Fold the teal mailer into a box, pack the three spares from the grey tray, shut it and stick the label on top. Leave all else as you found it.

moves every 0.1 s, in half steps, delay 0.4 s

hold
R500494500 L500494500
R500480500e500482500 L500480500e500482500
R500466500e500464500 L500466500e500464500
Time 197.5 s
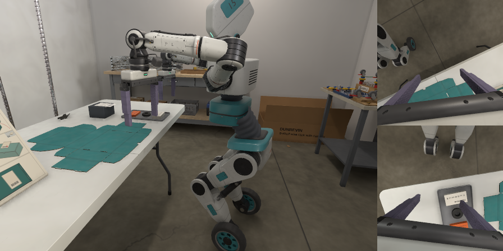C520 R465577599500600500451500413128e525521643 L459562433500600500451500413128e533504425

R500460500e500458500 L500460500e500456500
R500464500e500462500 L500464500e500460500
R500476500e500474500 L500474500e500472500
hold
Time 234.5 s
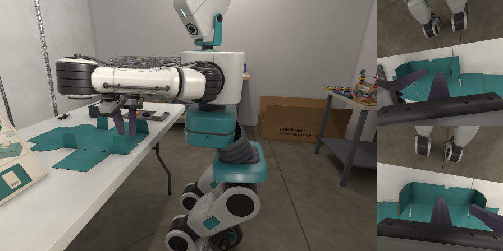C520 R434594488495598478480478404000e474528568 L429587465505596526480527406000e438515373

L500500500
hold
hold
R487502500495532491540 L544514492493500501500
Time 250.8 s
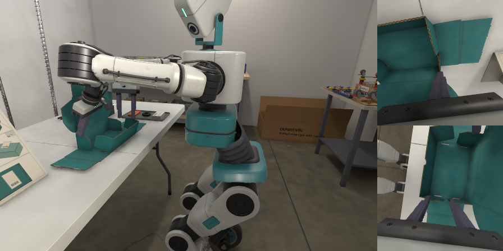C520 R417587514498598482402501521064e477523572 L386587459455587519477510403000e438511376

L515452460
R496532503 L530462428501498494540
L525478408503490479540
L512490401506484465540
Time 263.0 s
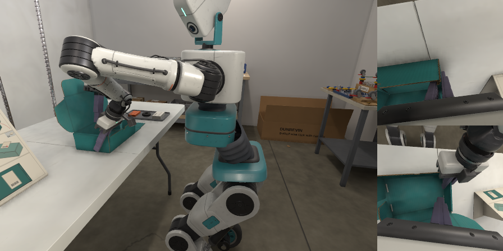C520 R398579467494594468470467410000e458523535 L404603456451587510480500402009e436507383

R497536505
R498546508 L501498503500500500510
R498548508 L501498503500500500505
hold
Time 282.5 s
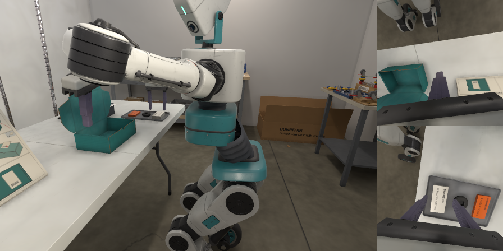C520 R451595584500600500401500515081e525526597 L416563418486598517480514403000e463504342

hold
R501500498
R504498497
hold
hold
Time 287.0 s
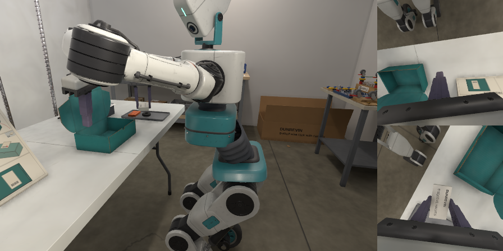C520 R436579534500600501405500468054e491523584 L416563418486598517480514403000e463505343

R456498443499428502500
R456498439499430502500
R454500425499440502500
R454504411499454502500
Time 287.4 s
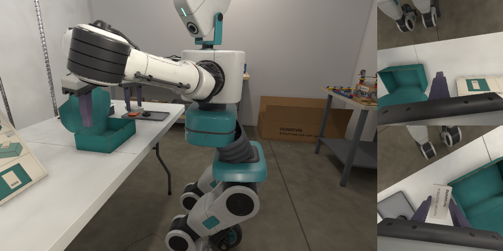C520 R426578522501600500436501423054e479523574 L416563418486598517480514403000e463505343

R461506401500474500500
R467506398
R470506397
R471508395
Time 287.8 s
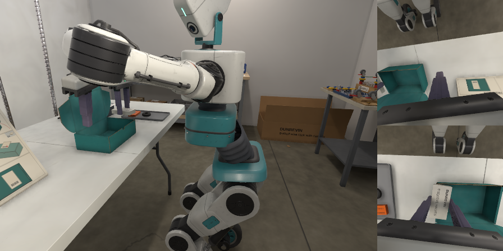C520 R416579506501600500476500403054e467522559 L416563418486598517480514403000e463505343

R469508394
R472506402
R482504440
R493500481
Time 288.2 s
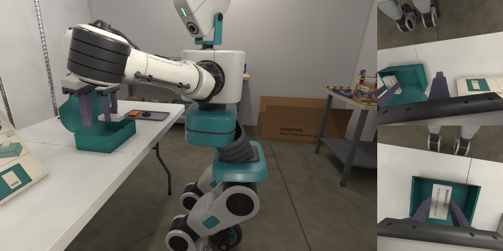C520 R409580483501600500480501402054e459522537 L416563418486598517480514403000e463505343

hold
R499500502499500502500
R500500500
hold
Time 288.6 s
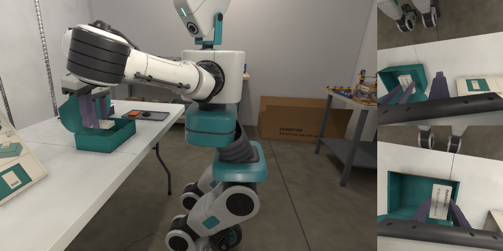C520 R405581469501600500480500402054e457521522 L416563418486598517480514403000e463505343

hold
hold
R500532500
R499562502
R499576502
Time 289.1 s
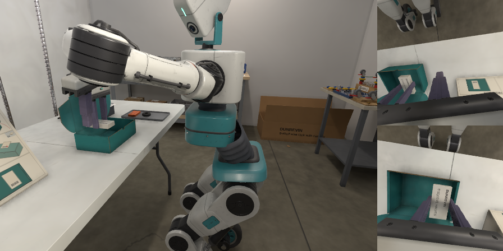C520 R405581469500600500480500402054e457521523 L416563418486598517480514403000e463505343

R497570501
R498560499
R500548500
R500536500
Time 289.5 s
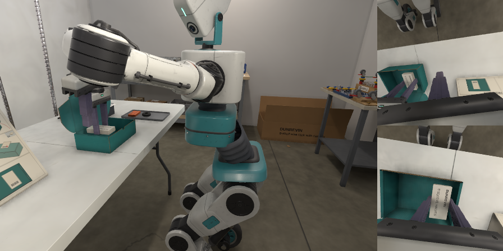C520 R405592470500600500480500402054e457527524 L416563418486598517480514403000e463505342

R499528502500502500510
R500516500500502500509
R500504500500500500500
hold
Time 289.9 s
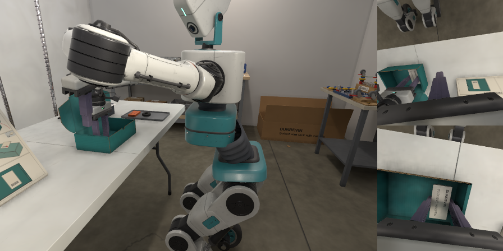C520 R404603470500600500480500402054e457532523 L416563418486598517480514403000e463505342

hold
hold
R500500500
hold
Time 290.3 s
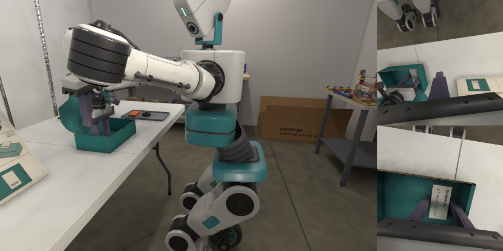C520 R404605470500600500479500402063e458533523 L416563418486598517480514403000e463505342

hold
R500452500
R501408503
R503396512
R508410529
R517442561
R527476591
R531492606
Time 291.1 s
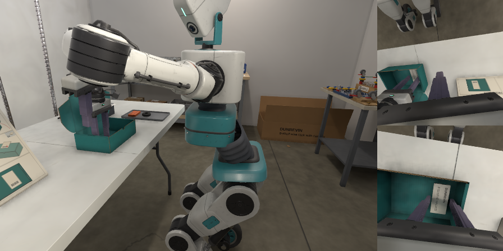C520 R405592470500600500479500402063e457526525 L416562418486598517480514403000e463505342

R531492606
R532492604
R532494604501502498513
R526494606503516499500
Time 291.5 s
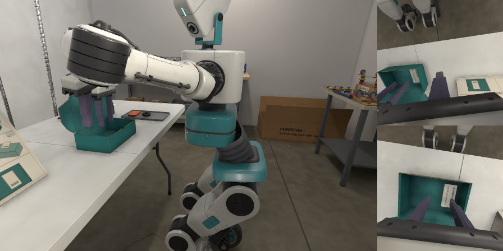C520 R409582485499600500479500402063e461522544 L416563418486598517480514403000e463505342

R523496604505532503500
R516498592507550503500
R509500578509564504500
R504502571511570505500
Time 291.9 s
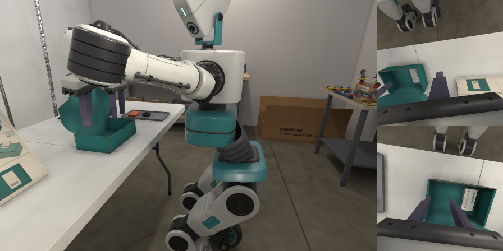C520 R416580508499600500477500403064e470522563 L416563418486598517480514403000e463505342

R503504568511572505500
R504504566511572505500
R502504565510570507500
R501504567510570507500
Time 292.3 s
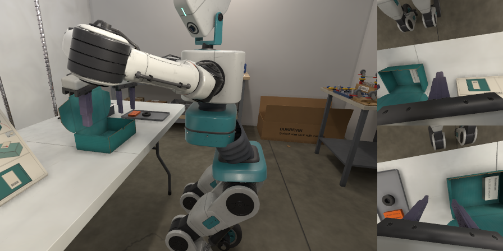C520 R419580528497600506440503420076e478522573 L416563418486598517480514403000e463505342

R500504573510572507500
R497508585510568507500
R491514596509560504500
R483520603505540503500
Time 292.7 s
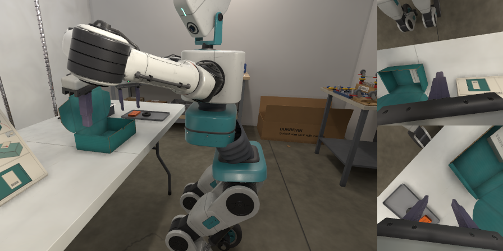C520 R420580542498599515407504462076e482522577 L416563418486598517480514403000e463505342

R475522603504520502500
R471524601504508502500
R469526601
R471536593
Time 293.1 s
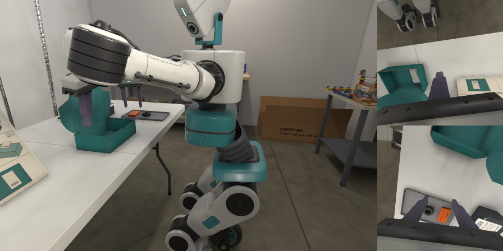C520 R418583562503598521401501510076e484523579 L416562418486598517480514403000e463505342

R475542579
R485530546
hold
R496500498
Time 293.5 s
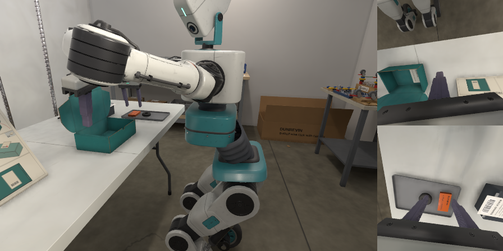C520 R412588584504597522401501517076e484525578 L416563418486598517480514403000e463505342

hold
R500504500499500502495
R500524504500498500500
R501544507500498500495
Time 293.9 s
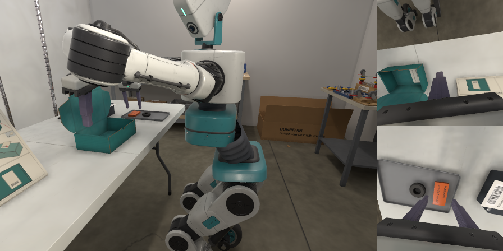C520 R410594593504597522401500516076e482526577 L416562418486598517480514403000e463505342

R500550504500498500494
R499540502
R498522499
hold
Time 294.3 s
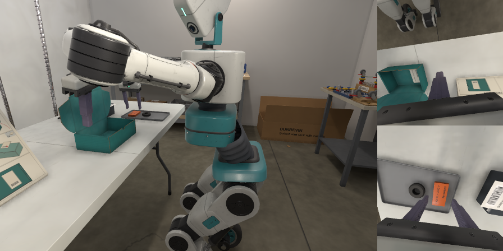C520 R410597593504597523401500515071e483529577 L416562418486598517480514403000e463505342

hold
R500500500500500500495
hold
R500500500500500500495
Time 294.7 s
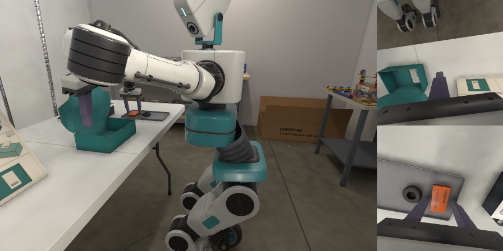C520 R410604594503597523401500515065e482531577 L416563418486598517480514403000e463505342

hold
R500500500500500500495
hold
R500500500500500500495
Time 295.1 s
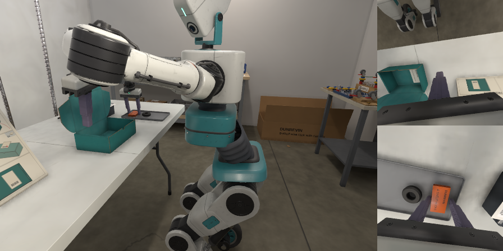C520 R410604594503597523401500515055e482531577 L416563418486598517480514403000e463505343

hold
R500500500500500500495
R500500500500500500504
hold
hold
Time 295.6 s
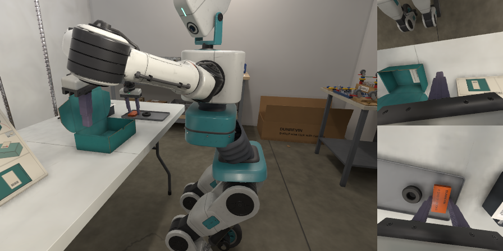C520 R410604594503597523401500515049e482531577 L416563418486598517480514403000e463505343

R503468493
R507438481
R515434452
R524450423
R531460408
R533464405
R532464402
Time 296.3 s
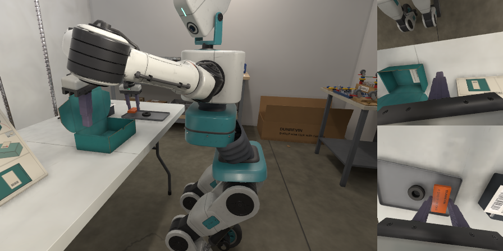C520 R412594588503597523401500515049e485527579 L416562418486598517480514403000e463505343

R530464401498498499500
R526468399498490499500
R522472400499476497500e483484485
R510480407499456497500e480482481
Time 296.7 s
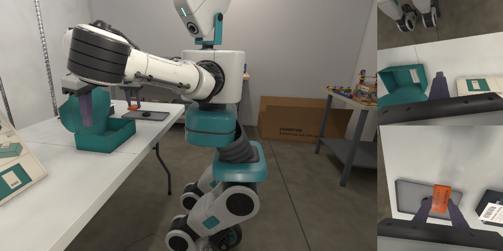C520 R418586568503597523401499514049e486524580 L416563418486598517480514403000e463505343

R500488413498438499500e480488481
R495494424498430499500e482498482
R490494433498430499500
R488498437500430500500
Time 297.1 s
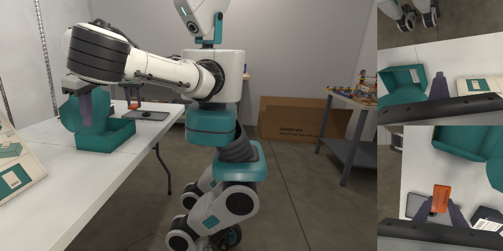C520 R422579547499597523400500495049e482521577 L416562418486598517480514403000e463504342

R488498438500430500500
R489500439498430499500
R488500437498430499500
R486500433500430500500
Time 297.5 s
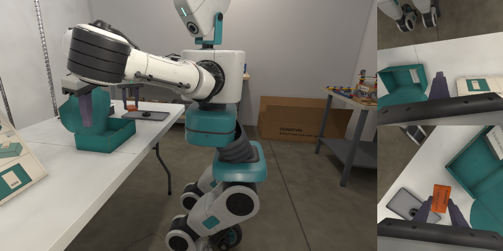C520 R420579531488597519417500445049e479521574 L416563418486598517480514403000e463505342

R480502426500434500500
R469508416500454500500
R463514416499474502500
R473510445
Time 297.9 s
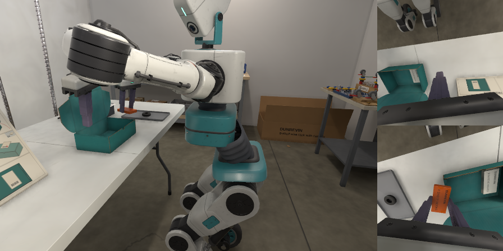C520 R418578517480597510456500410049e476521570 L416562418486598517480514403000e463505342

hold
hold
R501500503500500500500
hold
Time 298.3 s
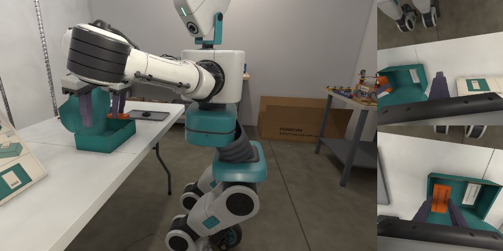C520 R411581501478597505479500402049e468522560 L416563418486598517480514403000e463505342

R500506500
R500530500
R499558502
R499572502
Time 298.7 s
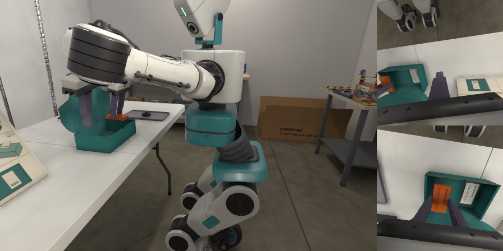C520 R411581501478597505479500402049e468522560 L416563418486598517480514403000e463505342

R500572500
R500560500
R502548501
R502536501
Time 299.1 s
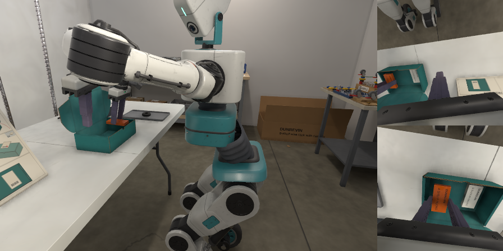C520 R411591501478597505479500402049e468527560 L416563418486598517480514403000e463505342

R500528500500500500510
R500516500500500500509
hold
hold
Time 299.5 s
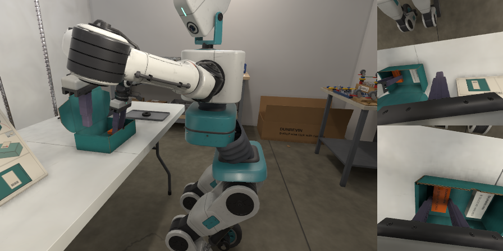C520 R411603501478597505479500402049e469532560 L416563418486598517480514403000e463505342

hold
hold
hold
hold
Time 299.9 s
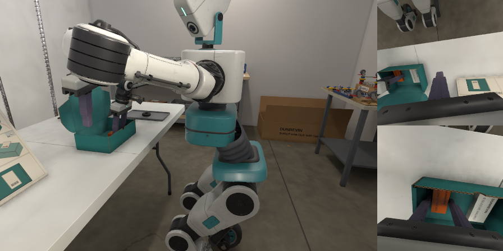C520 R411605501478597505479500402058e469533560 L416563418486598517480514403000e463505342

R510458498
R519416498
R522398500
R521408512
R518434546499502497500
R516464581499506497526
R513482593496526498500
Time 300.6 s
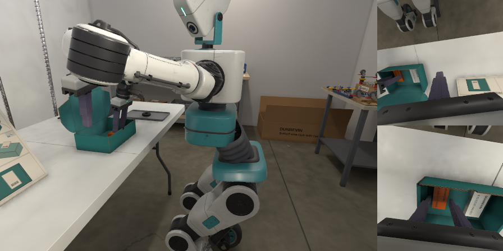C520 R414593501477597505479500402058e469526562 L416562418486598517480514403000e463505342

R512492590494548495500
R510498576492562494500
R509502564492566494500
R509504560492566494500
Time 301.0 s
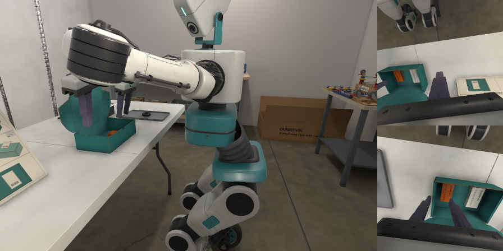C520 R418580513478597505474499403058e477522572 L416563418486598517480514403000e463505342

R507504559492566494500
R507504559492566494500
R507502559492566494500
R508502562492566494500
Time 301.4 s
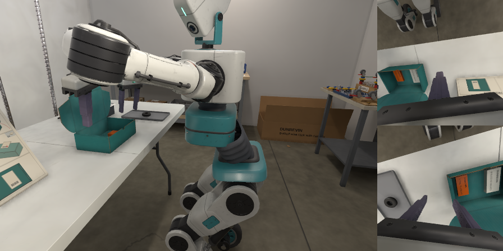C520 R420580530485599507434496425084e483523578 L416563418486598517480514403000e463505342

R511506565492566494500
R513510575492564494500e533496525
R514512587492560494500e537496525
R515516594495544497500e543508525
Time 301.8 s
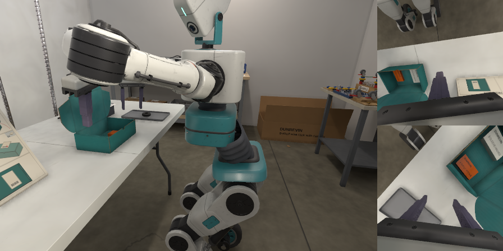C520 R422580543493600506406496467084e488524582 L416563418486598517480514403000e463505342

R518524595496524498500e541508525
R520528596500510500500e539506521
R519530594
R518538587
